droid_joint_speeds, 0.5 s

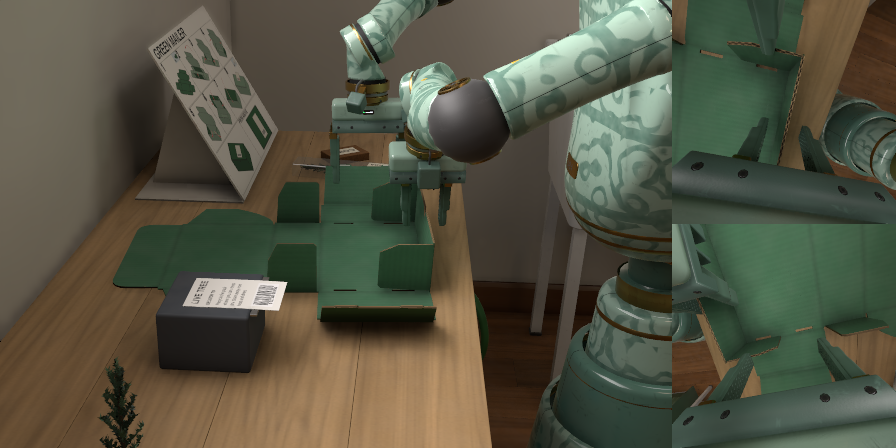R joints 81 37 -96 103 103 -89 5, 442 -136 884, -2 8 -100, 100 0 -2, 89. L joints 72 12 -97 101 89 -85 26, 356 -49 848, -1 -21 -98, -100 0 1, 44. Torso joints 349. Base. Camera 483 1293 1391, 1 -92 -38, -100 -1 0

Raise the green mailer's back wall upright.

[0.00, 0.00, 0.00, 0.00, 0.00, 0.00, 0.00, 0.18, -0.02, 0.00, -0.01, -0.01, -0.04, 0.02, -0.01, 0.97, 0.000, 0.000, 0.000, 0.000]
